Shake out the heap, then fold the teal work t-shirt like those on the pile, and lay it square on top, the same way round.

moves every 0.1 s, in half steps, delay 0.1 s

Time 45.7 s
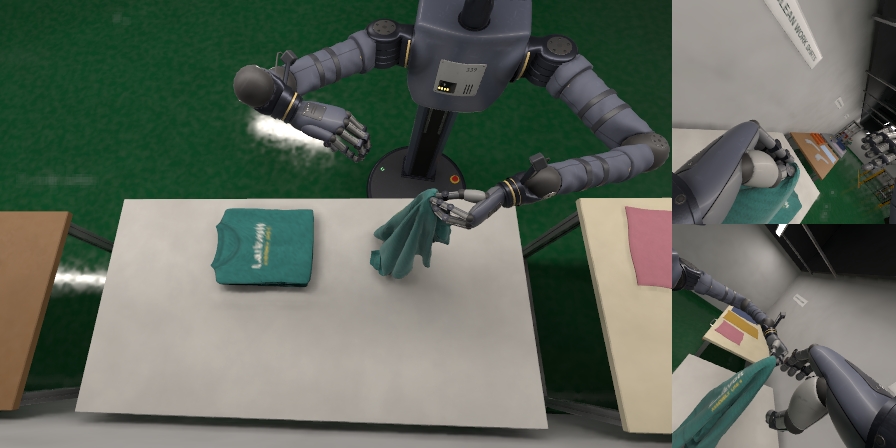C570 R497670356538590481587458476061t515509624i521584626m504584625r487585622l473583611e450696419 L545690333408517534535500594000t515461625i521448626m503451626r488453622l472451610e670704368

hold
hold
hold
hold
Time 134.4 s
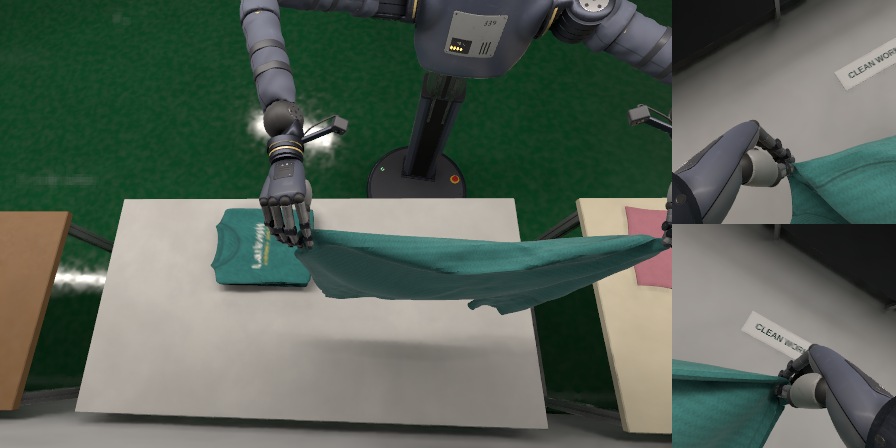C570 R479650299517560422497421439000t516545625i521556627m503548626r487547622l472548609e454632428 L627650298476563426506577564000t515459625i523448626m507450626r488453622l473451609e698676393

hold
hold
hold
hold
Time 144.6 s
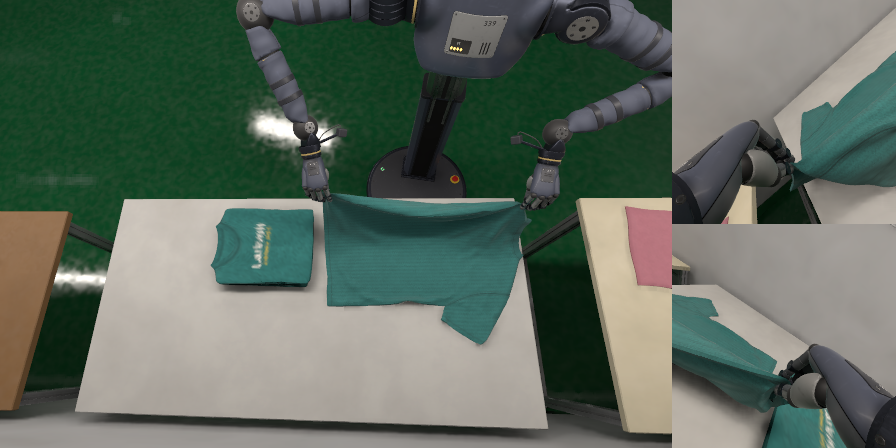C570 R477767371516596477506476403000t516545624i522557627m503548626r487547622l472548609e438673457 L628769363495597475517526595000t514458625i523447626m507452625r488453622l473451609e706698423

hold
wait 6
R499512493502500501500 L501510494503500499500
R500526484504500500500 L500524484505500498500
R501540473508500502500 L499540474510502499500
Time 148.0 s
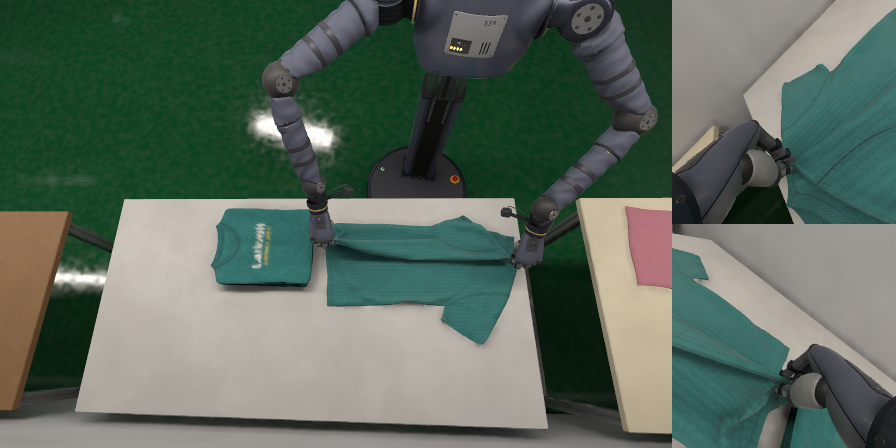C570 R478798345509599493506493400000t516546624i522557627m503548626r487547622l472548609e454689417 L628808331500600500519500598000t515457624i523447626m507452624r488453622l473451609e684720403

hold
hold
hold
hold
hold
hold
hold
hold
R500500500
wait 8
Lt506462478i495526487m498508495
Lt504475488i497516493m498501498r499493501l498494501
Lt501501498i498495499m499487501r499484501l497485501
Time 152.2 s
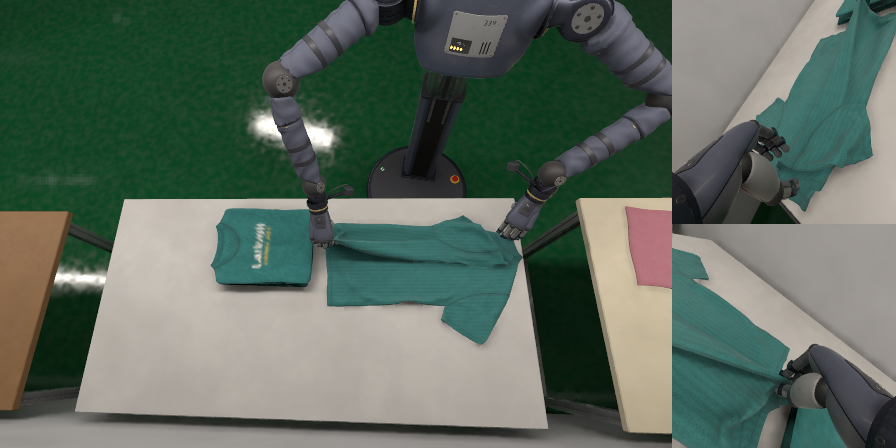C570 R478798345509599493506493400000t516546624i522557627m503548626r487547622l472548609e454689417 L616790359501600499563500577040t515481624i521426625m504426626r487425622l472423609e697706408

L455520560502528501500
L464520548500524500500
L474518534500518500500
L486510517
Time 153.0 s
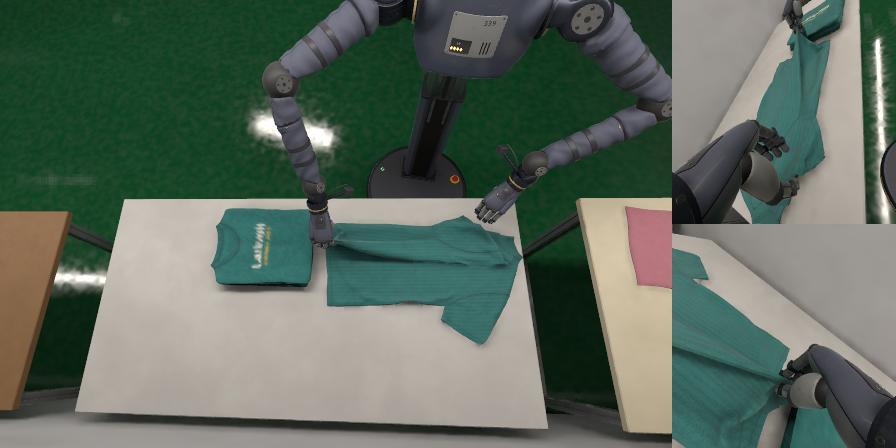C570 R478798345509599493506493400000t516546624i522557627m503548626r487547622l472548609e454689417 L607794370500600500576500565040t515481624i521426625m504426626r487425622l472423609e695710407

L490502501500486500500t501489498i500505499m500504499
L484504505500476500500t500497500i500503500m500504500r500503500l500503500
L479506504500468500500t500491498i500505499m500503499r500501500l500501500
L479508504499466502500t501480494i500511497m500506498
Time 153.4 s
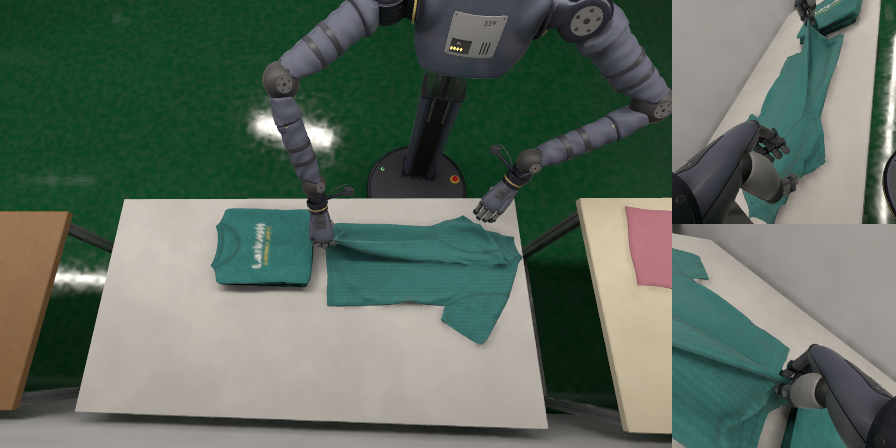C570 R478798345509599493506493400000t516546624i522557627m503548626r487547622l472548609e454689417 L604795371500600500565500576029t516474624i521430625m504430625r487430622l472428609e692716410

L482510504499466502500t500498500i500501500m500501500
L484516505500468500500t501492498i500505499m500504499
L485520503500468500500t499513504i500494502m500498501
L487522502500466500500e468538516
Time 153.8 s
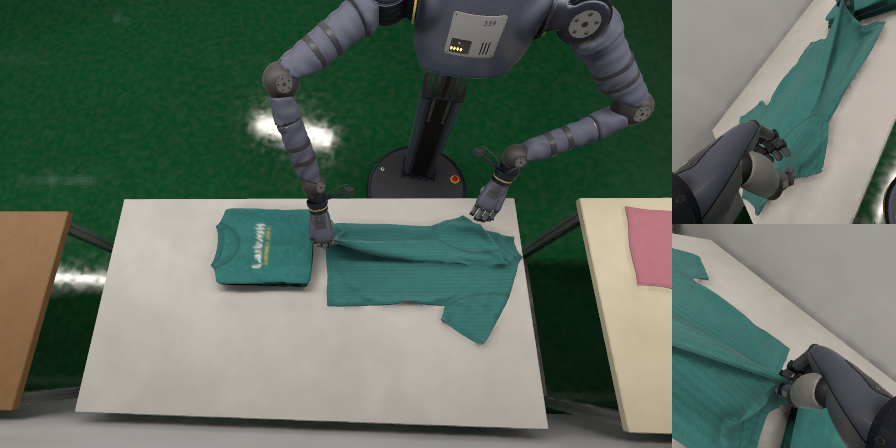C570 R478798345509599493506493400000t516546624i522557627m503548626r487547622l472548609e454689417 L600799372499600500541500591021t516469623i521433625m504432624r487430622l472428609e686725416

L489524503500466500500
L491528504500468500500
L495532502500468500500
L497536501500472500500
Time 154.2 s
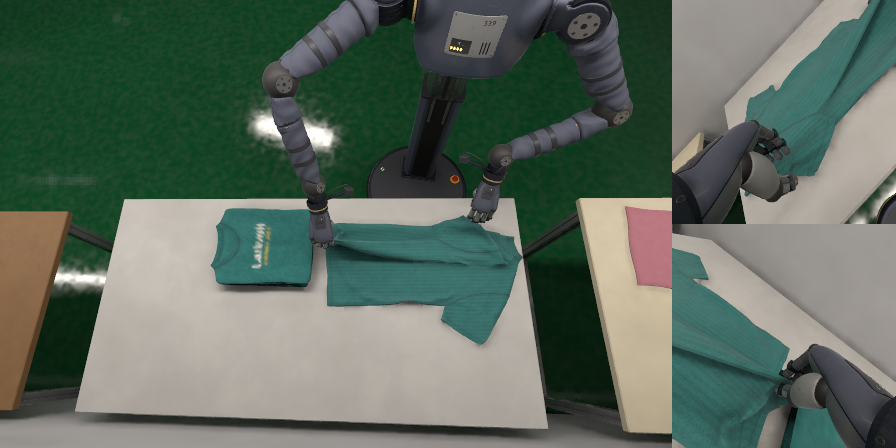C570 R478798345509599493506493400000t516546624i522557627m503548626r487547622l472548609e454689417 L598805372499600500520500598029t515475625i521430625m504431625r487430622l472428609e678733420

L497542501500478500500
L498544499498488499500
L500540500
L500524500
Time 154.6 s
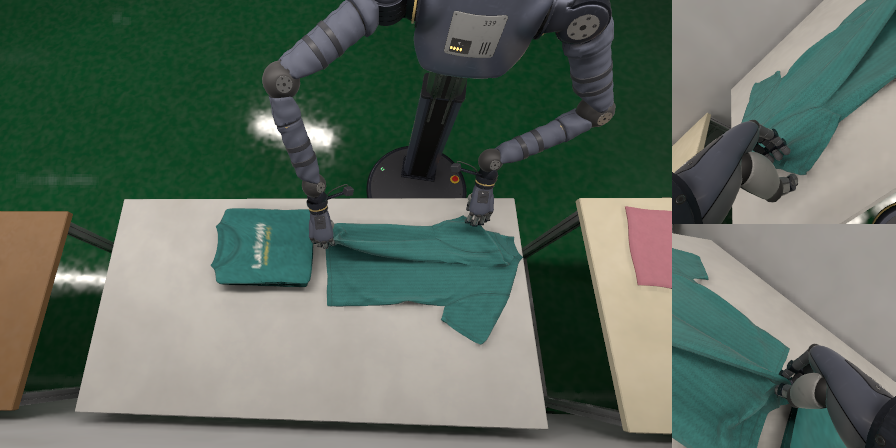C570 R478798345509599493506493400000t516546624i522557627m503548626r487547622l472548609e454689417 L598815372499600500509500600030t515475625i521430625m504431625r487430622l472428609e673738423

hold
L502500501
L502500501
hold
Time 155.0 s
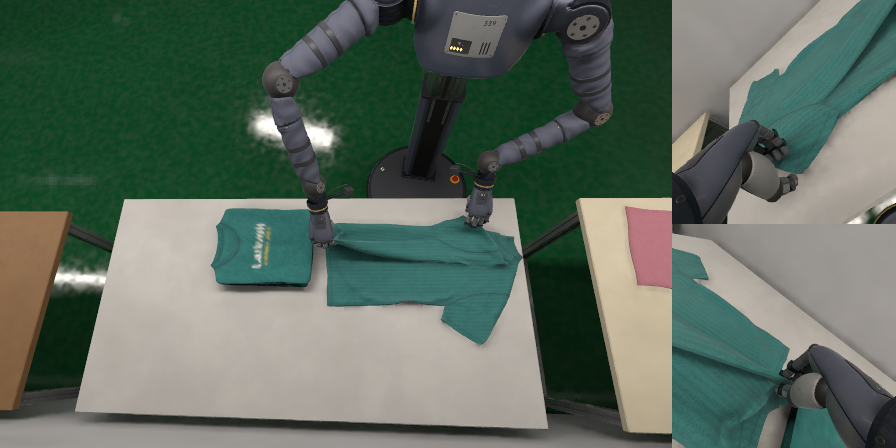C570 R478798345509599493506493400000t516546624i522557627m503548626r487547622l472548609e454689417 L598815372499600500509501600030t515475625i521430625m504431625r487430622l472428609e673738423

hold
L500502500
L499508502
L499512502
L500512500
L500510500
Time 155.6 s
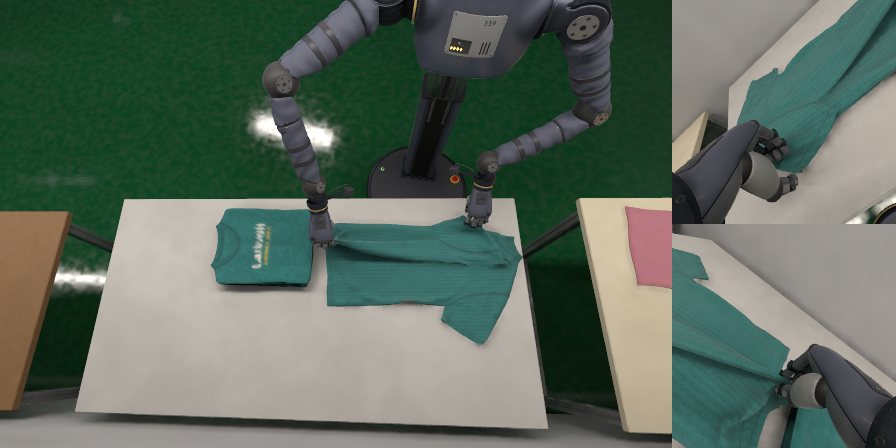C570 R478798345509599493506493400000t516546624i522557627m503548626r487547622l472548609e454689417 L598817372500600500509500600030t515475625i521430625m504431625r487430622l472428609e672739424

L500510500e495500493
L499512502501500498500
L500512500
L498510499
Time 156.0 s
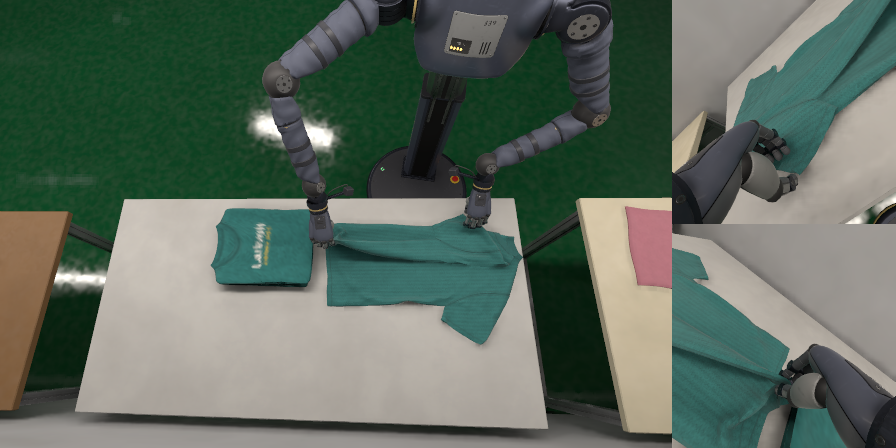C570 R478798345509599493506493400000t516546624i522557627m503548626r487547622l472548609e454689417 L598819372500600500509500600030t515475625i521430625m504431625r487430622l472428609e671739423

L500510500
L500510500
L500512500
L499514502
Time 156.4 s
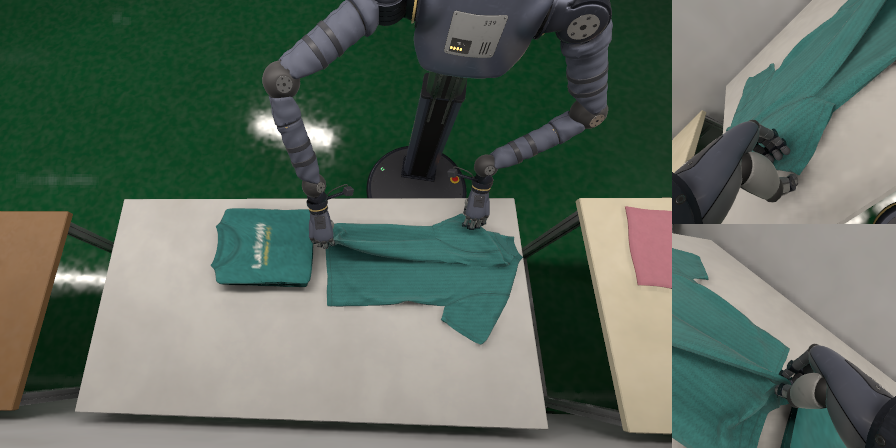C570 R478798345509599493506493400000t516546624i522557627m503548626r487547622l472548609e454689417 L598821372500600499509501600029t515475625i521431625m504432625r487430622l472428609e670740423

L501498503m500499501
hold
hold
hold
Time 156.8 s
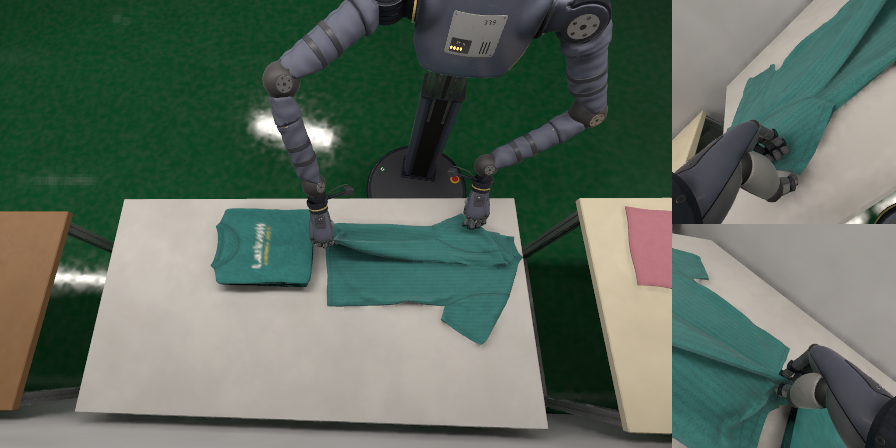C570 R478798345509599493506493400000t516546624i522557627m503548626r487547622l472548609e454689417 L598821372500600500509500600030t515476625i521431625m504431625r487430622l472428609e670740423

hold
hold
Lt500494500i500504500m500505500r500505500l500505500
hold
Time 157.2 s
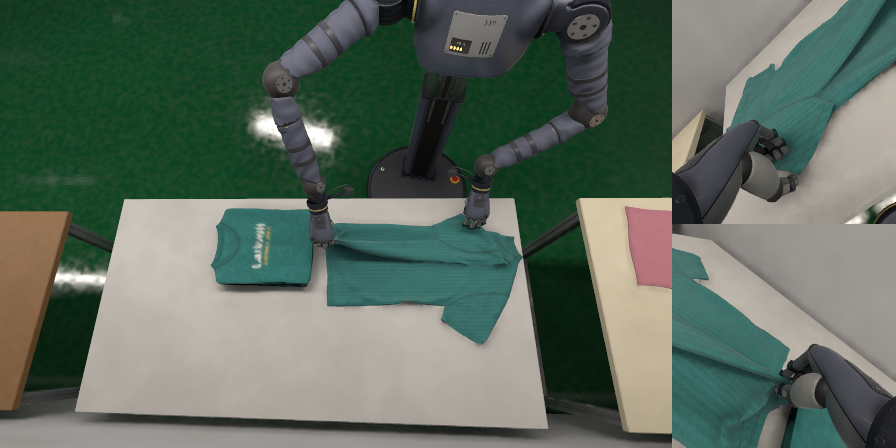C570 R478798345509599493506493400000t516546624i522557627m503548626r487547622l472548609e454689417 L598821372500600500509500600028t515474625i521431625m504432625r487431622l472429609e670740423

Lt500494500i500505500m500505500r500505500l500505500
Lt500495500i500505500m500505500r500505500l500505500
L502502501t500495500i500505500m500505500r500505500l500505500
L502504501t500495500i500505500m500505500r500505500l500505500
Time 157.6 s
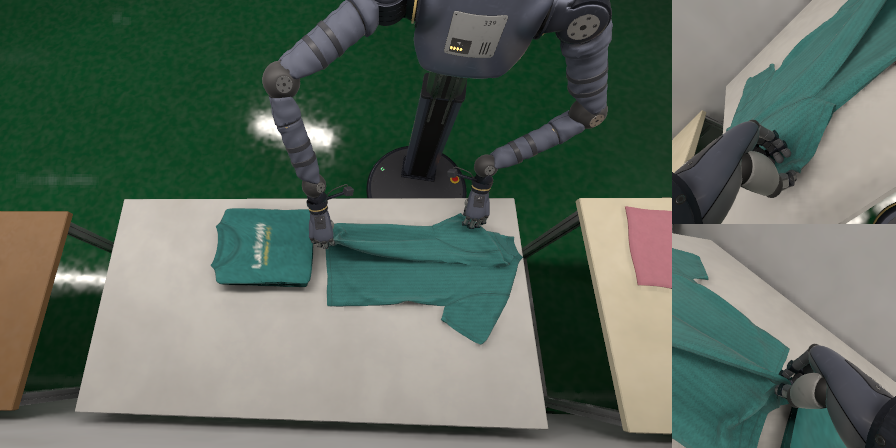C570 R478798345509599493506493400000t516546624i522557627m503548626r487547622l472548609e454689417 L598821372500600500509500600014t515467625i521438625m504439625r487438622l472436609e670740423

Lt500495500i500505500m500505500r500505500l500505500
Lt500495500i500505500m500505500r500505500l500505500
Lt500495500i500505500m500505500r500505500l500505500
L499504502t500494500i500505500m500505500r500505500l501505500
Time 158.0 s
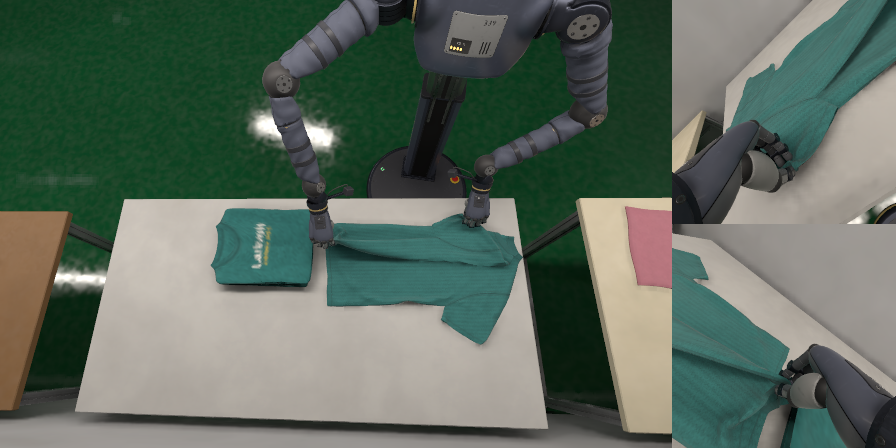C570 R478798345509599493506493400000t516546624i522557627m503548626r487547622l472548609e454689417 L598821372500600500509500600004t515462625i521443626m504444625r487443622l472442609e670740423

Lt500493500i500506500m500505500r500505500l501505500
Lt500493499i500506499m500506499r500505500l500505500
Li500507499m500506500r500506500l500505500
Lt500488496m500503498l500504500
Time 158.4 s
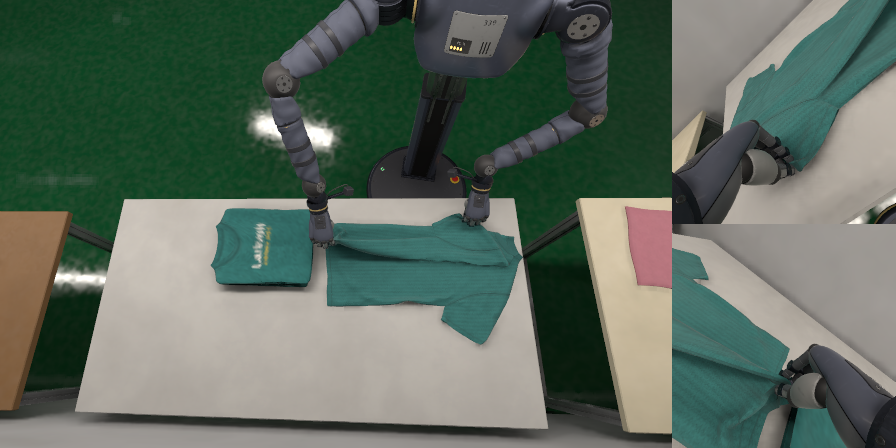C570 R478798345509599493506493400000t516546624i522557627m503548626r487547622l472548609e454689417 L598821372500600500509500600000t516461626i521446626m504449626r487450622l472448609e670740423

L501504503t502473489i498515494m501506496
Lt504459480i497522490m501510494
L502502501t505456476i498524488m501512494
hold
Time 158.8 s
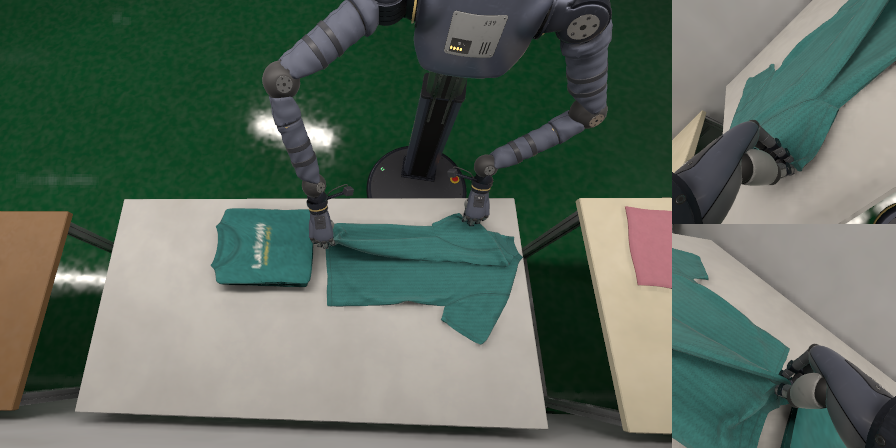C570 R478798345509599493506493400000t516546624i522557627m503548626r487547622l472548609e454689417 L598821372500600500509500600000t515457625i522446627m502451625r487453622l472451609e670740423

L502504501i497526488
Lt507463479m502506496
hold
L500504500m502507496
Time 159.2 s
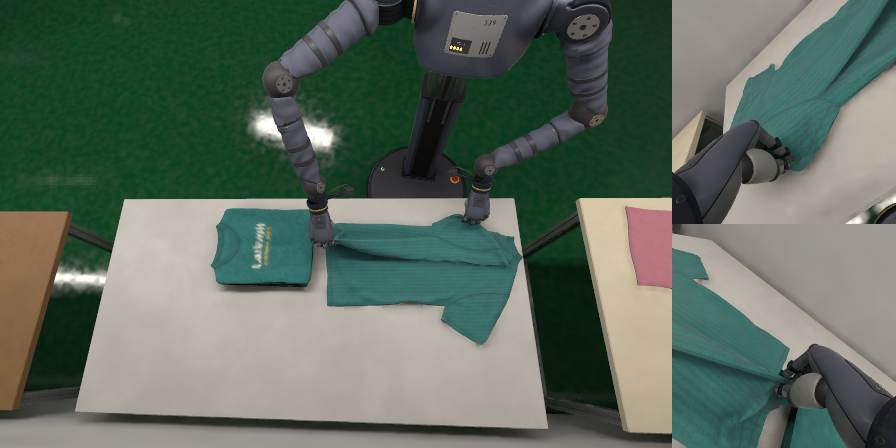C570 R478798345509599493506493400000t516546624i522557627m503548626r487547622l472548609e454689417 L598821372500600500509500600000t513450623i522444627m503453624r487453622l472451609e670740423

hold
Lt507466480i496529487m503509496
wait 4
R500494504 L501492503m503510495
R500486512 L501476503
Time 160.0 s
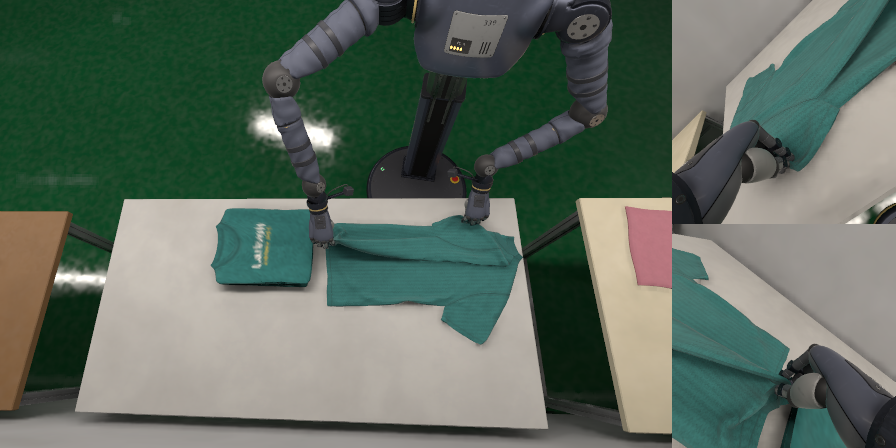C570 R478798345509599493506493400000t516546624i522557627m503548626r487547622l472548609e453688417 L598820373500600500510500600000t513448623i523444627m502453624r487453622l472451609e670739424

R501480519502500501500 L503458504
R500476525 L504446505
R500474528503500499500 L503440506502502501500
R500476528503500499500 L503440506502504501500e525480489
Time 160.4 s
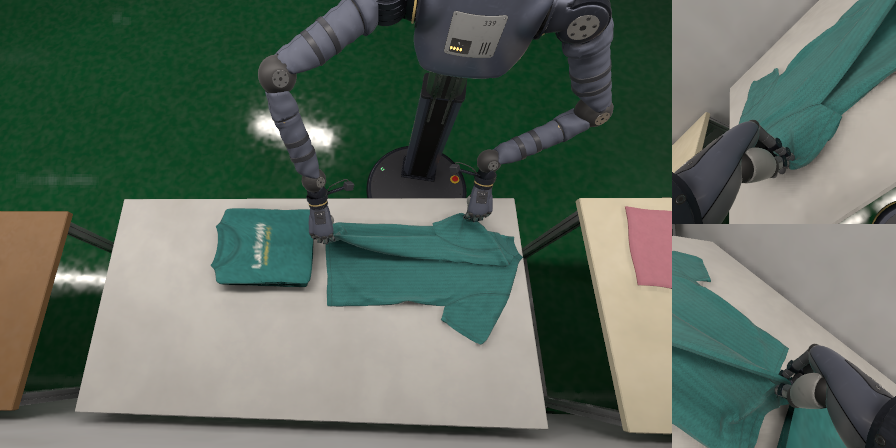C570 R478794349509599494506494400000t516546624i522557627m503548626r487547622l472548609e451682418 L599811373500600500510500600000t513447622i523444627m503454625r487453622l472451609e675737423

R500478528 L502442508500508500500e526478487
R500480528503500499500 L502442508500510500500i495530486
R499482530 L502442508500512500500
R499482530502500501500 L501440510500512500500
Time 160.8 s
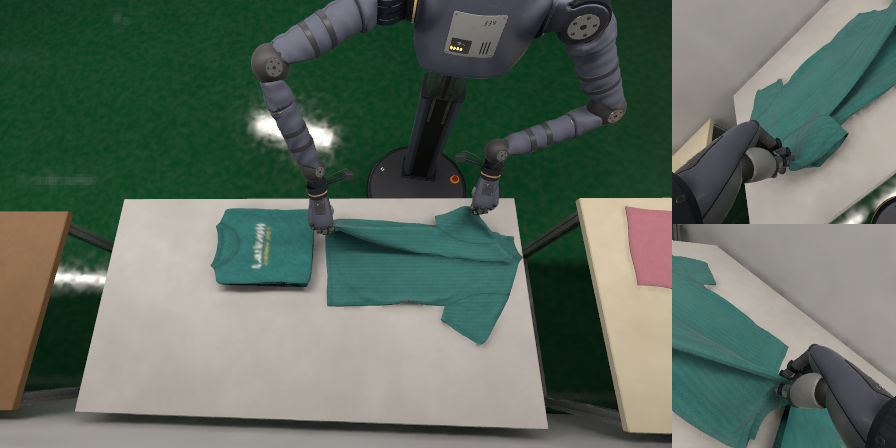C570 R478789355509599496506495400000t516546624i522557627m503548626r487547622l472548609e448676422 L599798375500600500516500599000t513447622i523444627m503454625r487453622l472451609e681732421

R501482531 L502440513500512500500
R500484528 L503444511500510500500
R501490523503500499500 L504456509500508500500
R500492516 L502468508502508501500
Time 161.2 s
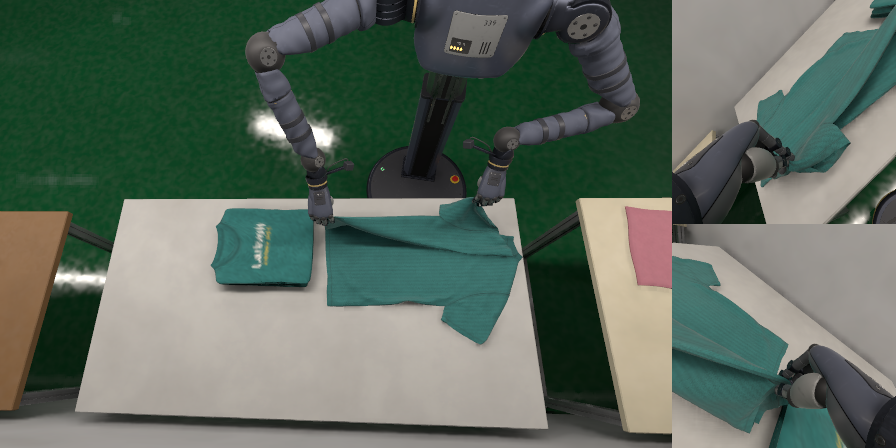C570 R478785362509600496506496400000t516546624i522557627m503548626r487547622l472548609e446673425 L600785377500600500524500597000t513447622i523444627m503454625r487453622l472451609e685728420

R500496509 L501484503
L500494500
hold
R500500500 L500500500
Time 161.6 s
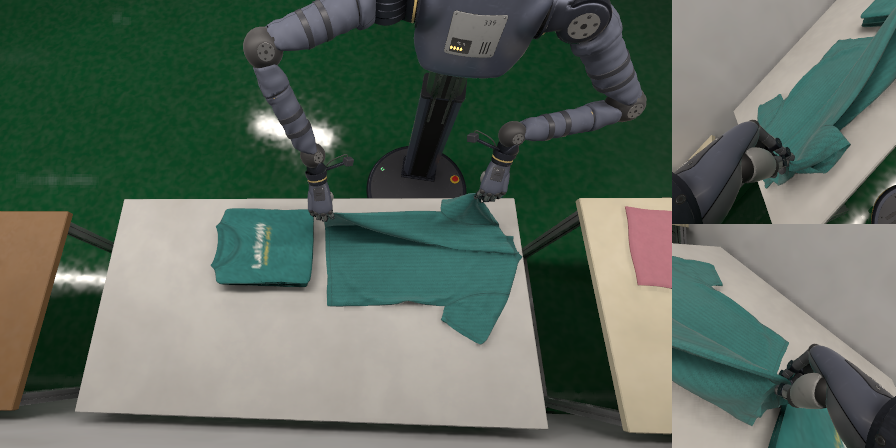C570 R478784363509600497506497400000t516546624i522557627m503548626r487547622l472548609e445672426 L600782378499600501527499596000t513446622i523444627m503454625r487453622l472451609e686726419

hold
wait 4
R500496509499496502500 L500492512501504498500e502494492
R501490519497492501500 L500484525505508496500
R500488528495490502500 L499478538509510496500
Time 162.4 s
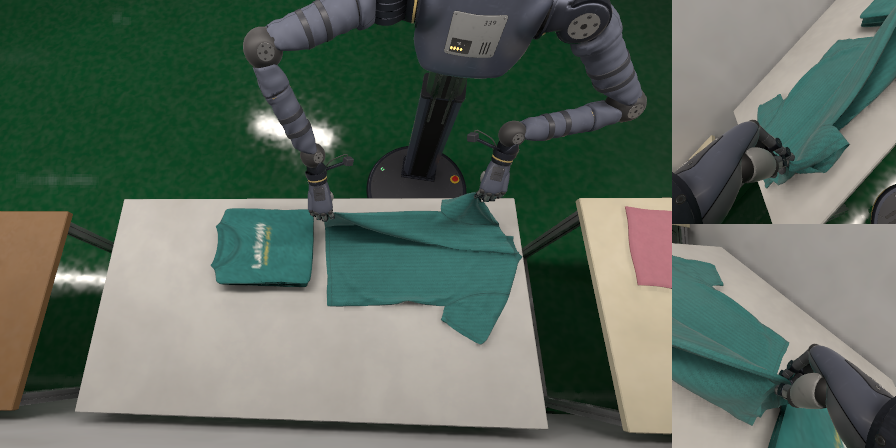C570 R478784365509600497509496400000t516546624i522557627m503548626r487547622l472548609e444672429 L600781381501600502529498596000t513446622i523444627m503454625r487453622l472451609e687726418

R500490537494488503500 L498474552511514497500
R501492544495488502500 L500478557512516495500
R501496544496488503500 L500486557510516494500
R501502544496486503500 L498494556510520494500
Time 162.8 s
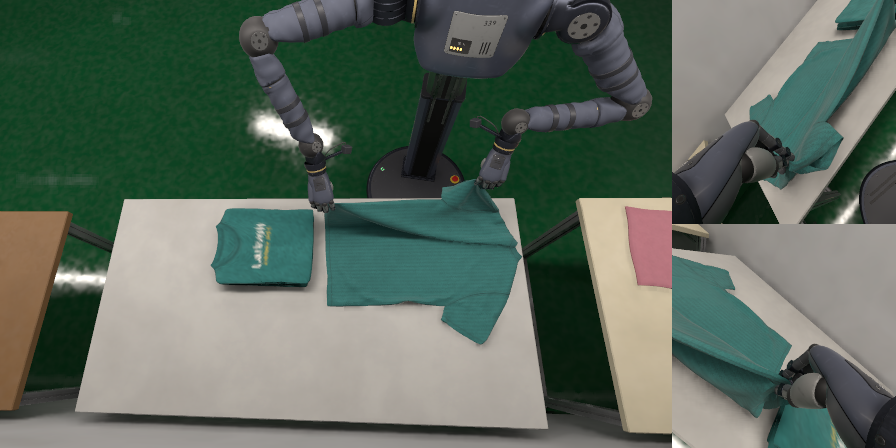C570 R479782373507600494517492402000t516546624i522557627m503548626r487547622l472548609e441672439 L600777391504599509538490592000t513446622i523444627m503454625r487453622l472451609e688724419

R501506547497486505500 L498500556509524496500
R501514551497486505500e491518552 L500508557509526496500
R501522551498486503500e492524555 L501514560507526495500
R500528553501486503500e496526548 L499516559505526496500
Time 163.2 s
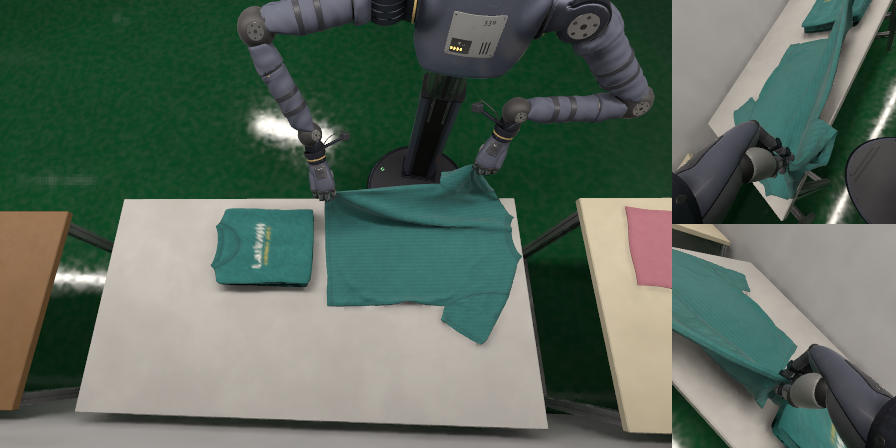C570 R479785385504600492529491405000t516546624i522557627m503548625r487547622l472548609e439676450 L600778405511598514555482581000t513444621i523445627m502454625r487453622l472451609e690724421

R500530548502488505500e498522536 L499518555504526497500i495528487
R501534544504492505500 L499524550504526497500
R502538538505496503500 L501530547503526499500
R501544535508496502500e503524502 L501536544502526501500
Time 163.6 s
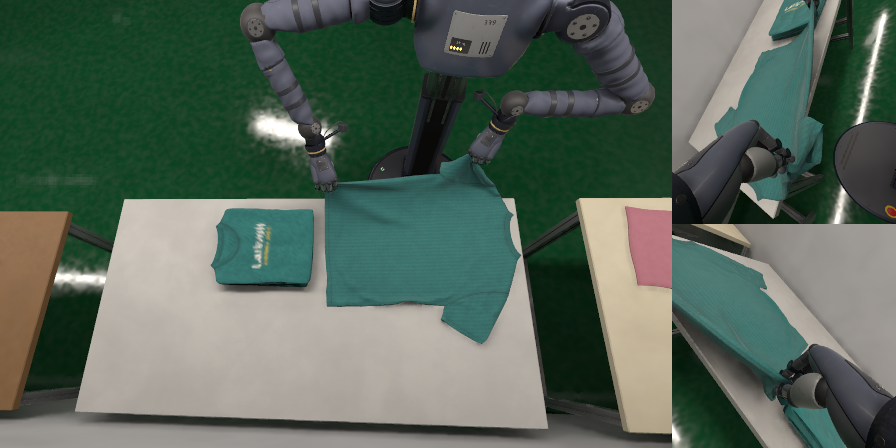C570 R479792394502600494535494407000t516546624i522557627m503548625r487547622l472548609e439681454 L600783417516598514570479568000t513444621i523447627m502454625r487453622l472451609e691723424

R501548535508496502500 L500540541500524500500
R502542529506498501500 L498536531500520500500
R501530519503498502500 L499526522500514500500e500498496
R500516509 L500514512502508501500e501496494
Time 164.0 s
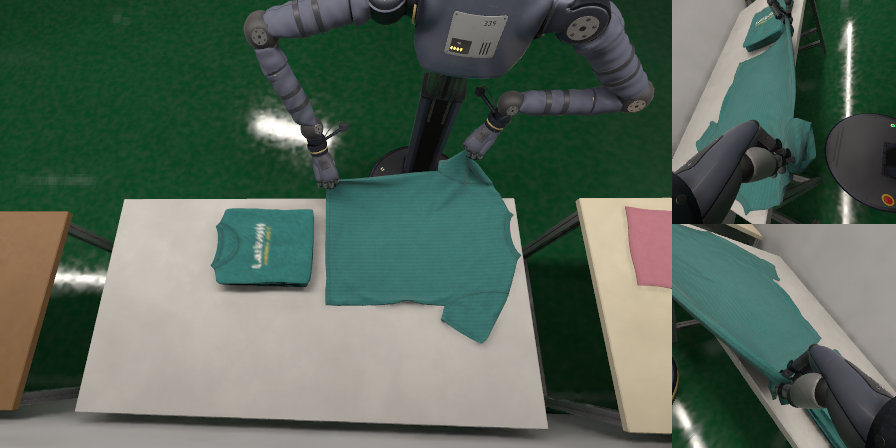C570 R479801400500600499537499407000t516546624i522557627m503548625r487547622l472548609e440686453 L600790423517598512579479557000t512444621i523447627m502454625r487453622l472451609e690724425

R499504502502500501500
R500500500
hold
hold
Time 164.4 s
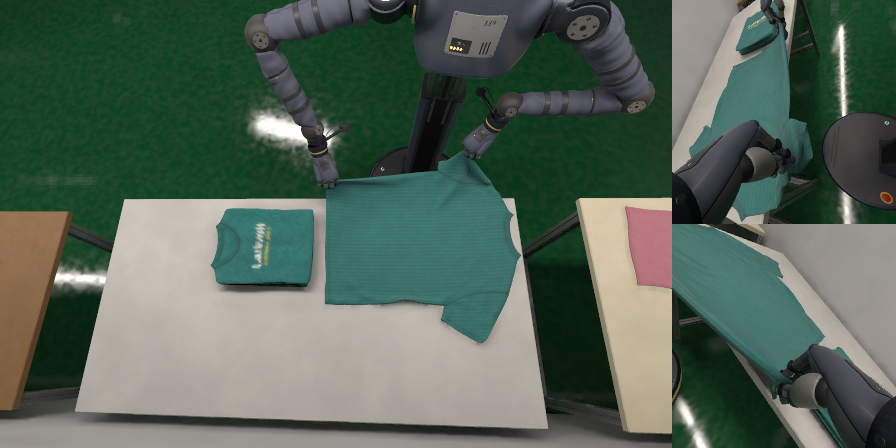C570 R479802401500600500537500407000t516546624i522557627m503548625r487547622l472548609e440686453 L600791424517598512581479555000t512444621i523447627m502454625r487453622l472451609e691723424

hold
hold
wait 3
L501498498
R501500498 L500490488500494500500
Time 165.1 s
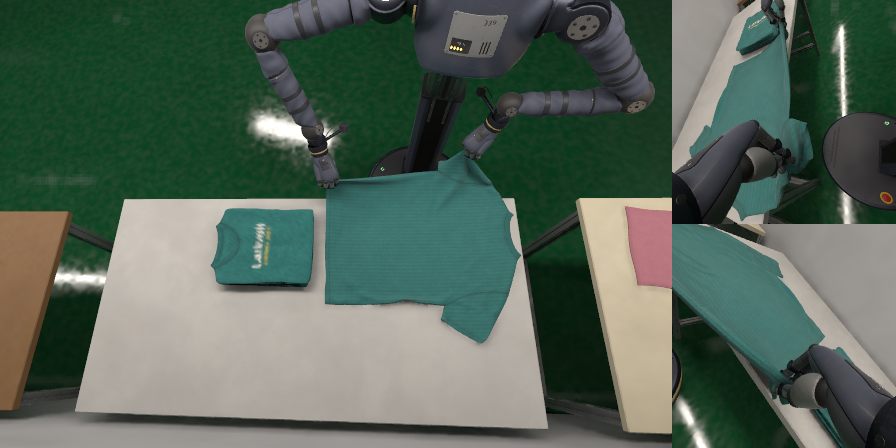C570 R479802401500600500537500407000t516546624i522557627m503548625r487547622l472548609e440686453 L600791424517598512580479556000t512443621i523447626m502454625r487453622l472451609e691723424

R500500496 L499480477500488500500
R500500491 L500468463500480500500
R500498488 L501462450498474499500
R499498486 L502464444498472499500
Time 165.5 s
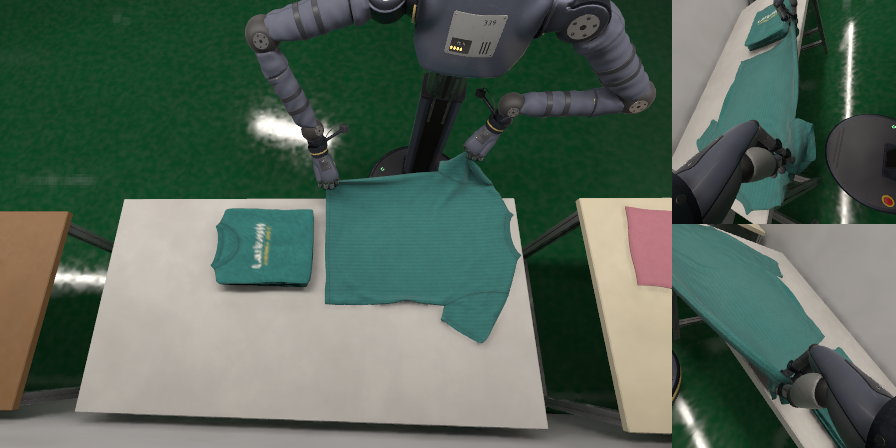C570 R479802400500600500537500407000t516546624i522557627m503548625r487547622l472548609e440686452 L600786418516598514573479565000t512443621i523448626m502453625r487453622l472451609e691723423

R500500484500502500500 L500470443499472502500
R501500482 L500476438499474502500t508473483
R499500481500504500500 L501480436497474501500
R498502478 L501484434497474501500e490502476
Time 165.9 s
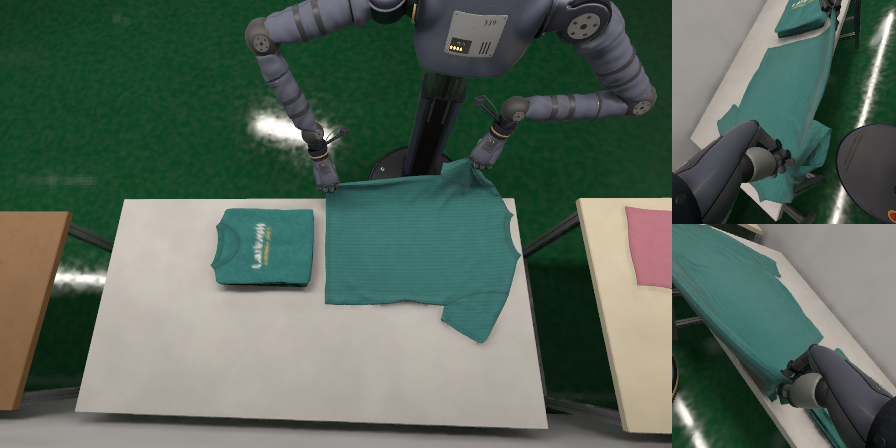C570 R479802395500600500536500407000t516546624i522557627m503548625r487547622l472548609e441686449 L600779403512598516557481580000t512441620i522451625m502453625r487453622l472451609e690723419

R499502477500504500500 L501486434496474503500e489502475
R501502478 L501492434496476503500e488502480
R500502479500502500500 L500498436497478501500
R500504479500502500500 L501504434497480501500
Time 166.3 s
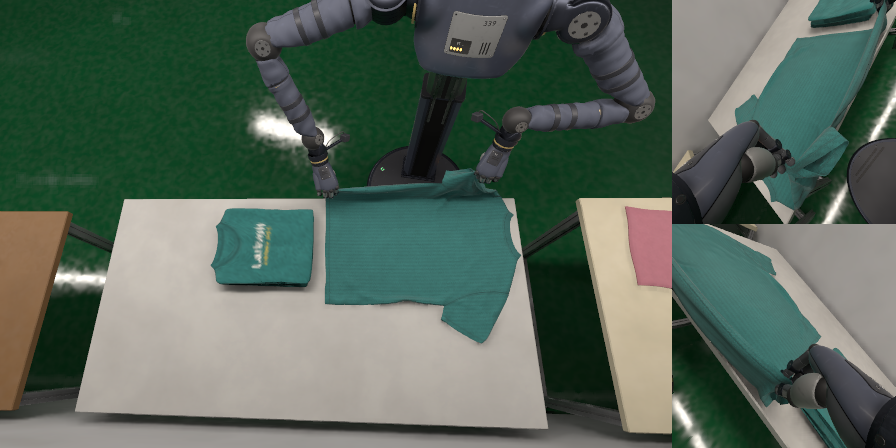C570 R479802391500600500534500406000t516546624i522557627m503548625r487547622l472548609e441687445 L600777389507599516541483589000t512441620i522451625m502453625r487453622l472451609e687724415

R501506478500504500500 L502510432497480501500
R501508478 L501516434497482501500
R500510479500502500500 L500520436497484501500
R499510481500502500500 L500524436497482501500
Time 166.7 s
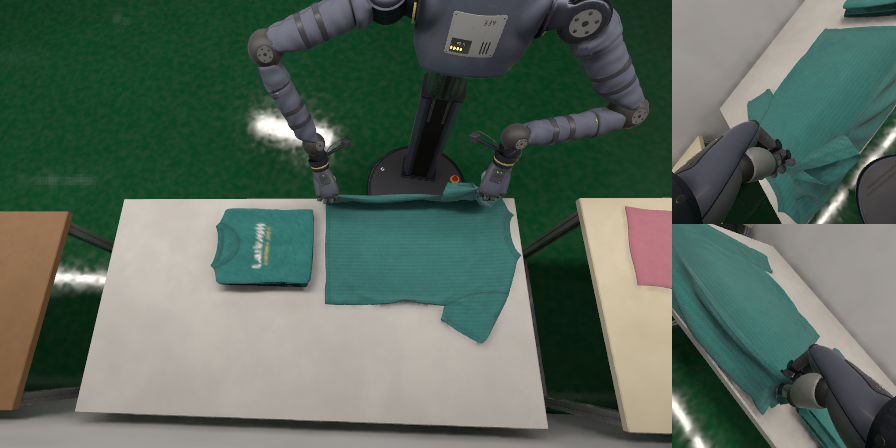C570 R479804386500600500532500405000t516546624i522557627m503548625r487547622l472548609e443689441 L600781374505599515529484595000t512440620i522451625m502453625r487453622l472451609e683726411

R499510481 L499528440497482501500
R501512482500502500500 L500528443496484500500
R501512482 L501530445497486501500e479508484
R500512484500502500500 L501534450497490501500
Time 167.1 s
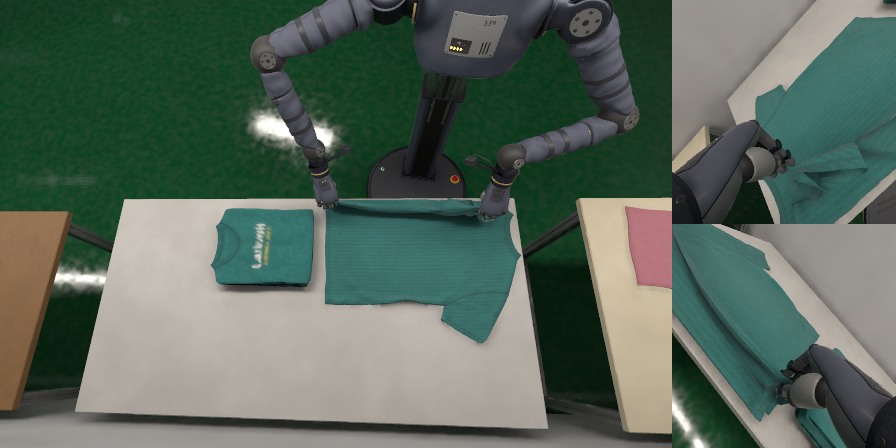C570 R479807382500600500530500405000t516546624i522557627m503548625r487547622l472548609e444691438 L600787361503599514517486598000t512440620i522451625m502453625r487453622l472451609e678728408

R500514484499504502500 L501540453498490499500
R500514484 L499546456500490500500
R499514486500502500500 L501550457500490500500
R501516487500502500500 L500554459500492500500
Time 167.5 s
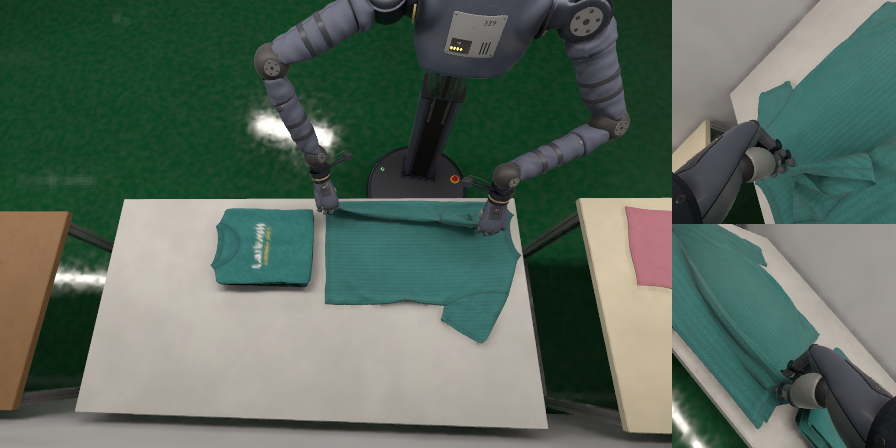C570 R479810378500600500529500404000t516546624i522557627m503548625r487547622l472548609e446694435 L600797351502599514509486599000t512440619i522451625m502453625r487453622l472451609e672732406

R501516487500502500500 L500556463497492501500
R500512488500502500500 L500548472497492501500
R499510493 L501536482500494500500
L500518491
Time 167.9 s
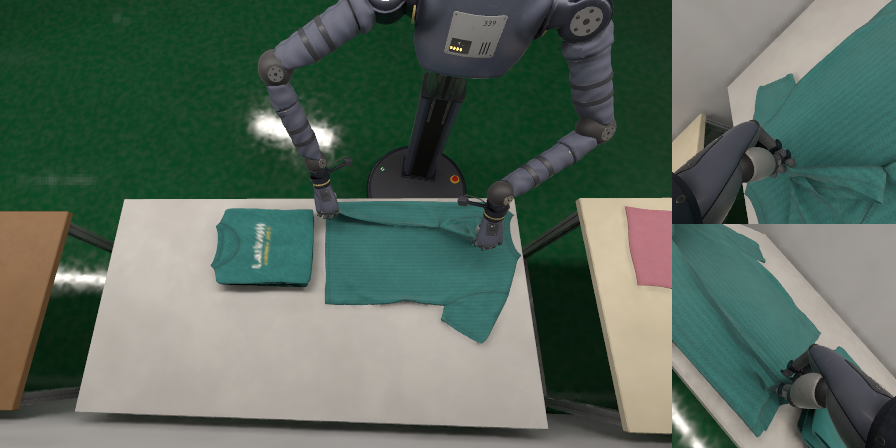C570 R478813376500600500527500404000t516546624i522557627m503548625r487547622l472548609e448697433 L600808345501599514504486599000t512440619i522451625m502453625r487453622l472451609e666735405

hold
hold
hold
hold
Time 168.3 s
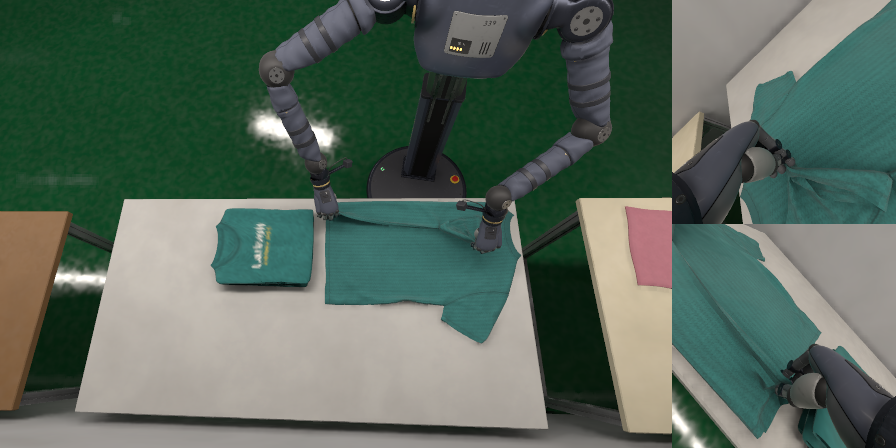C570 R478813376500600500527500404000t516546624i522557627m503548625r487547622l472548609e448697433 L600808344501599514504486599000t512440619i522451625m502453625r487453622l472451609e666735405

hold
hold
R500500500 L500500500
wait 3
R502506497500502500500 L501510498
R501512494500504500500 L500520496
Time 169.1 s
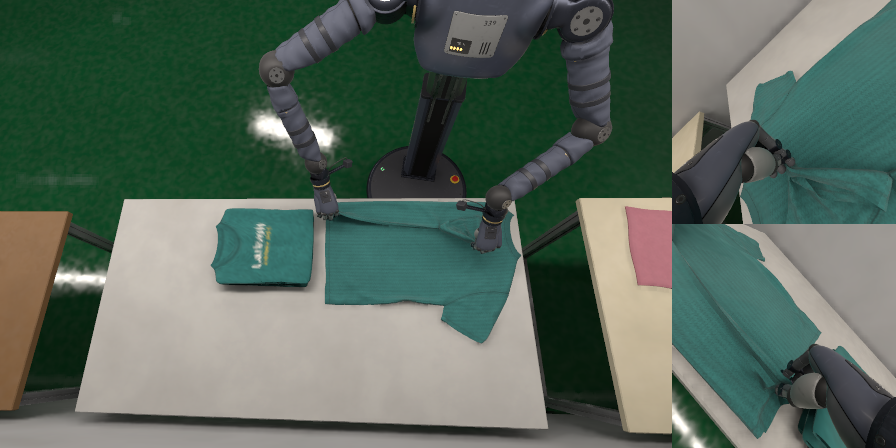C570 R479814375500600500526500404000t516546624i522557627m503548625r487547622l472548609e448697433 L600810344501599514504486599000t512440619i522451625m502453625r487453622l472451609e665735405

R500514491500504500500 L500526496
R500514491 L500526496
R499512493500504500500 L501526498
R499510493 L501522498e493502496
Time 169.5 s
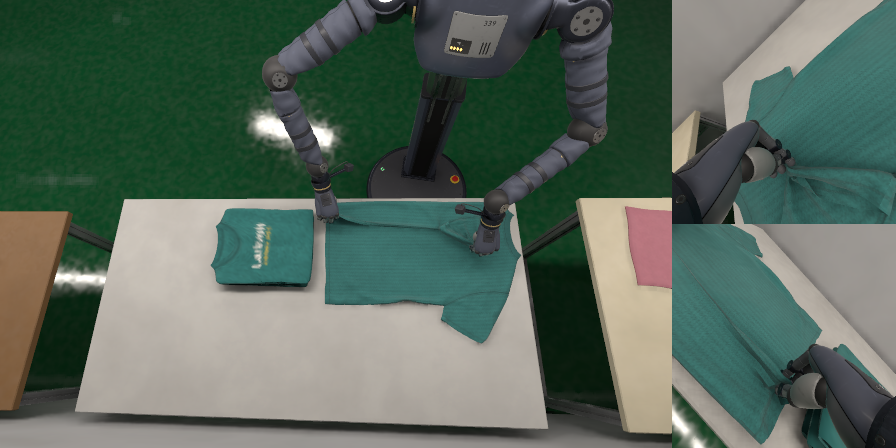C570 R479817374500600500524500403000t516546624i522557627m503548625r487547622l472548609e450700431 L600815343501599514504486599000t512440619i522451625m502453625r487453622l472451609e663736406

R500506496 L501514498
hold
R500500500
hold
Rt504535479m502489494l500501500 Lt507476485i496521489
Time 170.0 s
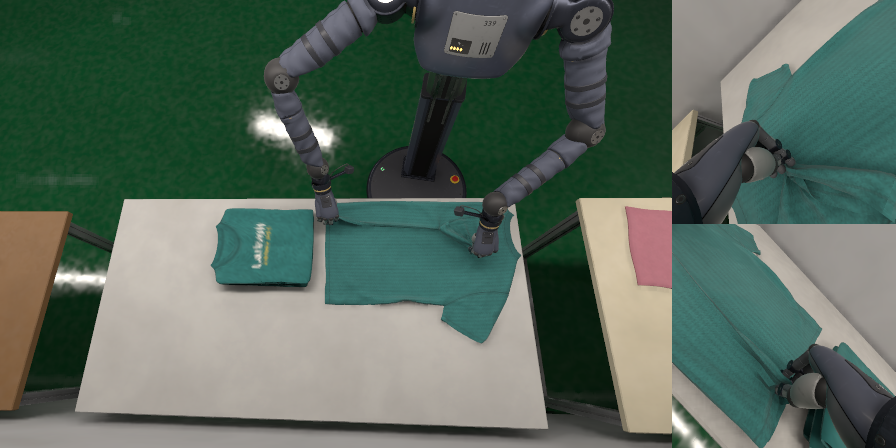C570 R479817373500600500523500403000t516546624i522557627m503548625r487547622l472548609e450701431 L600816343501599514504486599000t512440619i522451625m502453625r487453622l472451609e662736405

Rt502523487i498482492m502497496r500506501l498506501 Lt506489493i498512494m502503496r500494501l499494501
Rt500497497i499500497m500512500r500513501l498516501 Lt503517503i499493500m501488500r499484501l498485501
Rt498478500i499513498m499524501r500522500l500521500 Lt502535505i500477502m500480501r500477500l499478500
Rt498474501i500514498m500521500 Lt501535506i497476502m500482502l500484500
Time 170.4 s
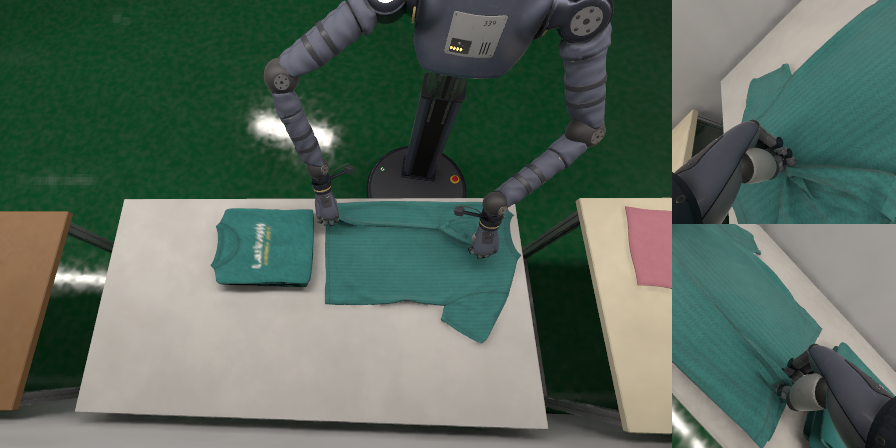C570 R479817373500600500523500403015t516535623i521564625m504565626r487564622l471567610e450701431 L600817343501599514504486599000t514442615i522450622m503444623r487435622l471433610e662736405

Rt498477502i500513500m500515500l501509499 Lt502540508i499475502m500486502r501489499l501492499
Rt500491500i500505500m500504499r500505499l501506499 Lt503550508i499472503m501489501l502495499
Rt500499500 Lt502523502i499488500m501493500l501496499
Ri500499500m500499500l501502500 Lt499502500i499500500
